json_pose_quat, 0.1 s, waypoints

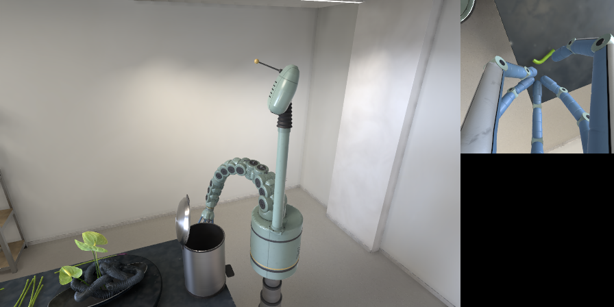R 540 -85 896, 17 20 -96, 91 -41 7, 10, tips 0 -11 191, 42 -14 185, 7 9 191, -7 9 191, -11 -3 191. Camera -286 1285 2181, 38 -84 -38, -91 -41 -1
{"arm": {"position": [0.540, -0.085, 0.896], "rotation": [0.040, -0.832, -0.539, -0.127], "gripper": 0.010, "thumb": [0.000, -0.011, 0.191], "index": [0.042, -0.014, 0.185], "middle": [0.007, 0.009, 0.191], "ring": [-0.007, 0.009, 0.191], "little": [-0.011, -0.003, 0.191]}}

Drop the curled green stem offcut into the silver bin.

{"arm": {"position": [0.543, -0.079, 0.891], "rotation": [0.033, -0.831, -0.545, -0.103], "gripper": 0.054, "thumb": [0.000, -0.034, 0.178], "index": [0.127, -0.041, 0.173], "middle": [0.020, 0.027, 0.172], "ring": [-0.020, 0.027, 0.172], "little": [-0.127, -0.041, 0.174]}}
